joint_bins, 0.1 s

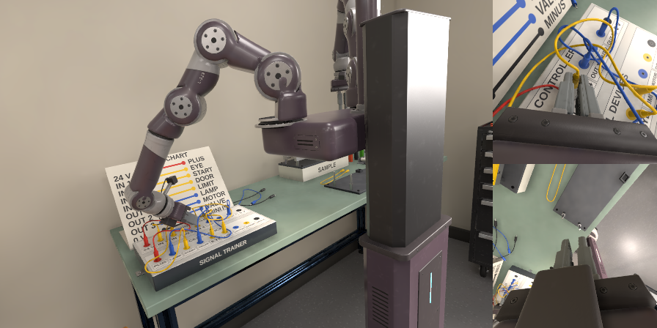R joints 42 14 4 123 0 39 3, 299 -399 1180, 1 0 -100, -70 -71 -1, 13. L joints 53 55 76 18 -137 -69 -153, 357 345 892, 26 -71 -66, -94 -34 0, 11. Torso joints 872. Base. Camera -433 628 1240, 82 -54 -22, -57 -81 -12

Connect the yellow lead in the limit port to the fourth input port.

128 128 128 128 128 128 128 35 128 131 127 127 128 128 128 1 128 128 128 128
